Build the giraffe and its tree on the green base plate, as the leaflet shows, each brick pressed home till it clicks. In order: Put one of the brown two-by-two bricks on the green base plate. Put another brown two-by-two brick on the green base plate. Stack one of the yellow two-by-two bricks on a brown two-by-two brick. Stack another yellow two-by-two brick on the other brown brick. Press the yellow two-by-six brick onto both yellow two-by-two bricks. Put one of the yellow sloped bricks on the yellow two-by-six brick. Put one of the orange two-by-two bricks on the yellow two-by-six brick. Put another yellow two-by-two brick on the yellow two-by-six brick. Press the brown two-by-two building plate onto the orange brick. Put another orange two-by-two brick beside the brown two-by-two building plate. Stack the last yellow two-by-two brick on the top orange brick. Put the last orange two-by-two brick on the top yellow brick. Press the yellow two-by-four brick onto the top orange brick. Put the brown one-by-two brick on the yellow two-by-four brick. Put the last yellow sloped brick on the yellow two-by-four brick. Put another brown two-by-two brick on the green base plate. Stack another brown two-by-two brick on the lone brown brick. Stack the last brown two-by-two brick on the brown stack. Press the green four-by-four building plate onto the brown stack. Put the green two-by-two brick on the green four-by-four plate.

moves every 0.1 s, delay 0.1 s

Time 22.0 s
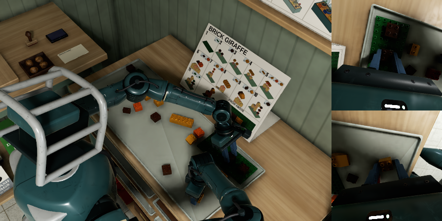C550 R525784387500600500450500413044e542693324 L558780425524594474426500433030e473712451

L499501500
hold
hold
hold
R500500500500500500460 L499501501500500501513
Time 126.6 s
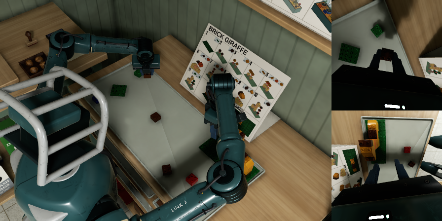C550 R540738423507600496443500418044e534689351 L479768524501594534600500496030e406701492

R466520491497482494500e499496498 L537503456500539500500
R466520492497481494500e498497501 L537502456500540500500
R465520493497481495500e498500504 L537502456499541500500
R465520493498481495500 L537503456499541500500
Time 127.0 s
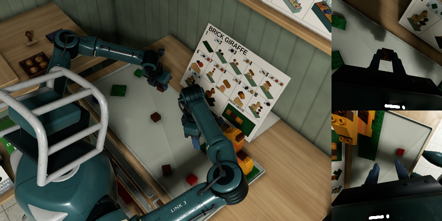C550 R523749419519598495472500404044e534689350 L497770503522594526575501434030e412700491

R466520493499481494500 L536503456499541499500
R466521493499482494500 L535503455499541499500
R467522493500483495500 L535502454500541500500
R472524494500485495500 L535502454500540500500e531503493
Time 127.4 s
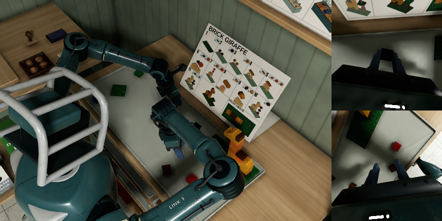C550 R510756416528596499496500400044e533689353 L511771486532594510530500405030e419702490

R476526496500487496500 L535502455500539500500e532504491
R483526497500491497500 L534502456500537499500e534509489
R488525498500493498500 L533503455500536499500e536511486
R493522498500496499500 L533503455500534500500e538512482
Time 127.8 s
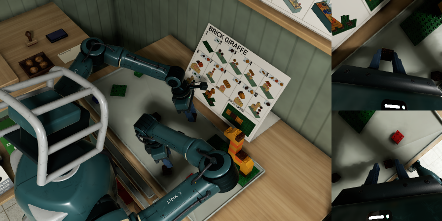C550 R500768414533594504514500401044e531692359 L526772466533594491473500404030e434705486

R497518499500498500500 L532503456500532500500e540512478
R499514500500499500500 L530504459500528500500e539511475
R500509501 L528506463500523499500e536513474
R500505500 L522510471500515499500e526512478
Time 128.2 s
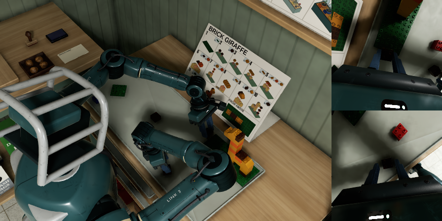C550 R499775414534594506517500401044e530696362 L540773447525594477433499426030e452710477

L516514480500508499500
L509513489500504500500
L504510495
hold
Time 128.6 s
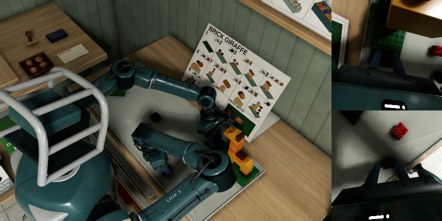C550 R499776414534594506517500401044e530697362 L546779439522594474424499434030e461715468

L500502500
hold
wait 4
L501500501
L501500501500499500500
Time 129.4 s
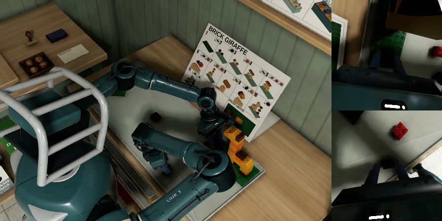C550 R499776414534594506517500401044e530697362 L546779439522594474425500434030e461716468

L502500499
L502501499
L501502499
L500504499
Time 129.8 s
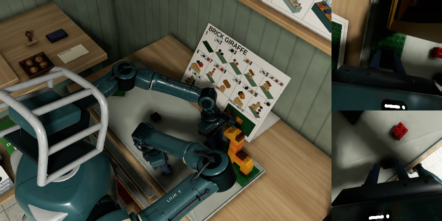C550 R499776414534594506517500401044e530697362 L546779439522594474425500434030e461716468

L501508499
L501512498
L501512498
L500510499
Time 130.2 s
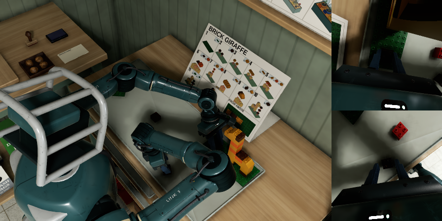C550 R499776414534594506517500401044e530697363 L547780439523594474425500434030e462717467

L500506499
L499502500
L499501500
hold
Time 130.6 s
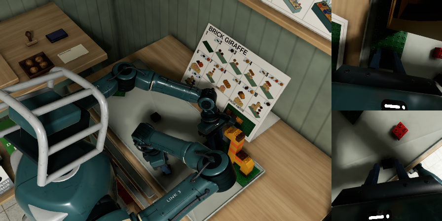C550 R499776414534594506517500401044e530697362 L546780439523594474425500434030e461717468

hold
hold
L500501500501500500513
hold
hold
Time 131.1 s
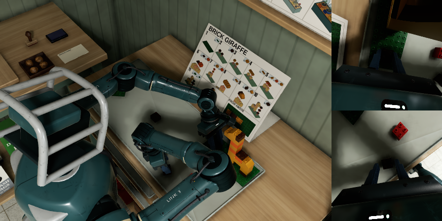C550 R499776414534594506517500401044e530697362 L546780439523594475425500434034e461717468

hold
L500497500
L498490503
L495481506e494487506
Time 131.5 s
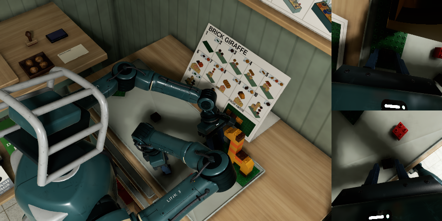C550 R499776414534594506517500401044e530697362 L546780439523594475425500434043e461716468

L488474511e488482512
L479473516
L469480522499501500500
L461489526
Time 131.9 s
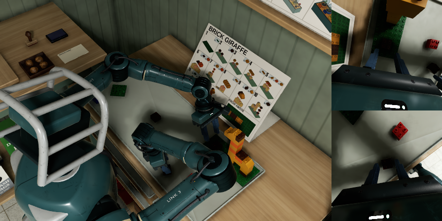C550 R499776414534594506517500401044e530697362 L539769444523594475425501434043e456710473

L456497527500501501500e457495527
L455503526500501501500e458497523
L455505527e457499520
L454505528500502501500
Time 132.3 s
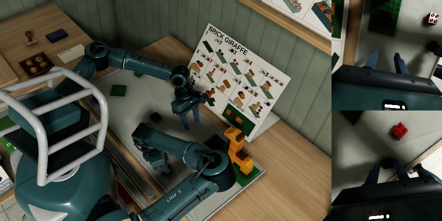C550 R499776414534594506517500401044e530697362 L518768458523594474424501435043e432708487

L454505528
L455505527
L458505525
L461506523499501500500
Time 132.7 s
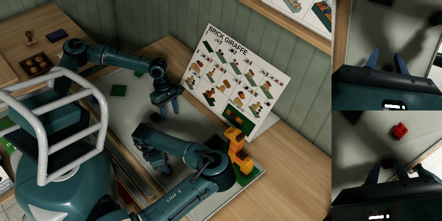C550 R499776414534594506517500401044e530697362 L501770468522594474423500436043e417709492

L468507519e467503502
L476508514e477501500
L486508508
L494508503
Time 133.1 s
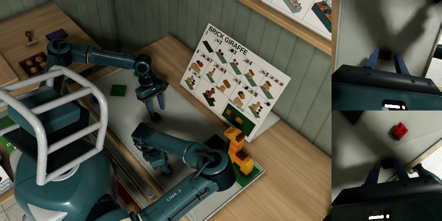C550 R499776414534594506517500401044e530697363 L488774476522594473423500436043e401711493

L499505501
hold
hold
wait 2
L500506500
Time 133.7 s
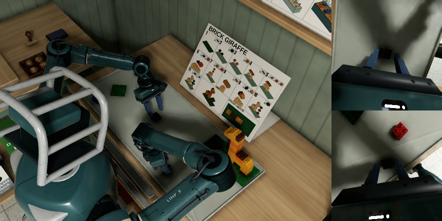C550 R499776414534594506517500401044e530697362 L487775476522594473423500436043e401712493

L500513500
L500516500500499500500
L500514500
L500510500
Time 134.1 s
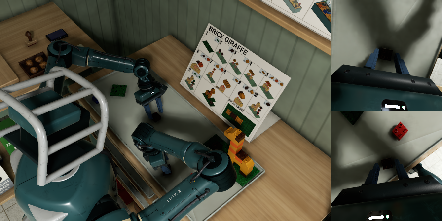C550 R499776414534594506517500401044e530697363 L487779476522594473423500436043e402713493

L500506500
L501503500
hold
L500500500
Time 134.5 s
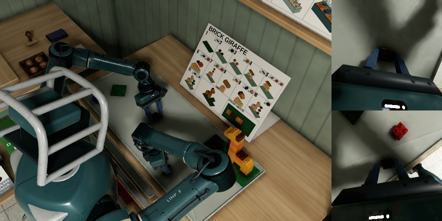C550 R499776414534594506517500401044e530697363 L487783476522594473423500436043e402714493

hold
hold
L500500500500500500460
L500500500500500500460
L500500500500500500460
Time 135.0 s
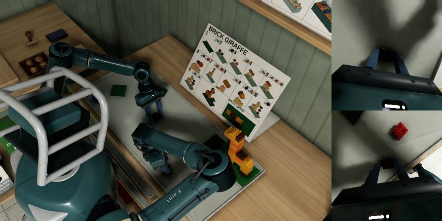C550 R499776414534594506517500401044e530697363 L487783476522594473423500436032e402714493

hold
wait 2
L500499500
L501492500
L505484498
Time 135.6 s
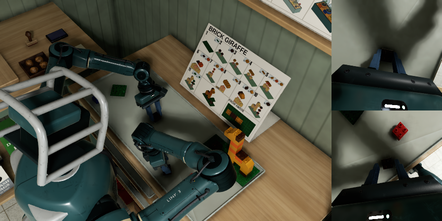C550 R499776414534594506517500401044e530697363 L487782476522594473423500436030e402714493

L515481491
L526483483e528489499
L536488478
L542492475
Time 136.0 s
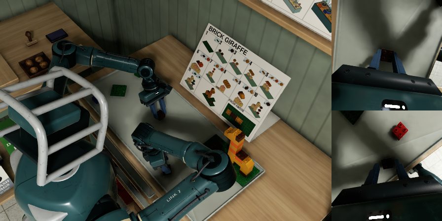C550 R499776414534594506517500401044e530697363 L494775472522594473423500436030e408711493

L544494473500499500500
L544495472
L545495472e546497485
L545495473e544497482
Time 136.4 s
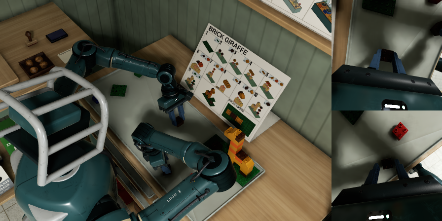C550 R499776414534594506517500401044e530697362 L513772461522594474424499435030e428710489

L544495473501499499500e543497479
L543496473e542501476
L541497475500499499500e540502474
L537501477e534503474
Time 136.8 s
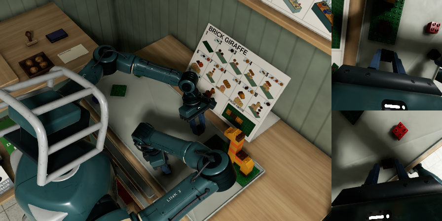C550 R499776414534594506517500401044e530696363 L532770449522594474424500435030e447709480

L529506481
L520511486
L511512492
L505509497
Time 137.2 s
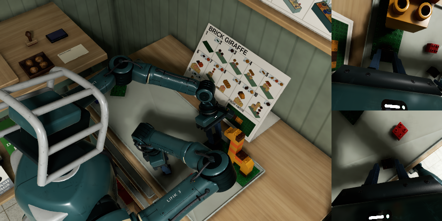C550 R499776414534594506517500401044e530697363 L545773440522594474425500434030e460712470

L501505499
L500502500
hold
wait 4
R501506500 L501500498
